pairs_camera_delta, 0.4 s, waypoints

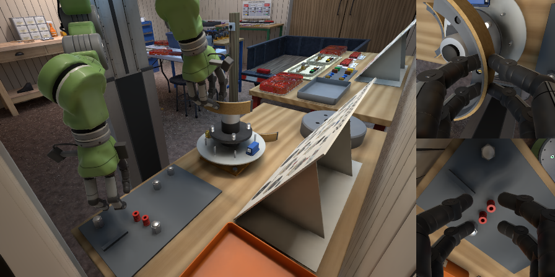R -203 128 490, 4 85 53, -11 -52 85, 26, tips 18 -21 146, 18 21 147, -18 22 146, -18 -22 146. L 12 -99 591, 27 64 72, -59 70 -40, 1, tips 19 9 146, 18 -9 147, -18 -9 146, -18 9 146. Base. Camera 450, -5 -85 -53

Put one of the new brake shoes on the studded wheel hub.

R: position x=+0 y=+0 z=+0 rotation rx=+0.1 ry=+0.0 rz=+0.0 grip=+1 thumb thumb_x=+0 thumb_y=+0 thumb_z=+0 index index_x=+0 index_y=+0 index_z=+0 middle middle_x=+0 middle_y=+0 middle_z=+0 ring ring_x=+0 ring_y=+0 ring_z=+0 | L: position x=-7 y=+85 z=+34 rotation rx=-0.9 ry=+0.1 rz=+0.2 grip=-1 thumb thumb_x=+0 thumb_y=-10 thumb_z=-5 index index_x=+0 index_y=+15 index_z=-7 middle middle_x=+0 middle_y=+14 middle_z=-7 ring ring_x=+0 ring_y=-15 ring_z=-7 | base forward=+0 left=+0 turn_left=+0.0
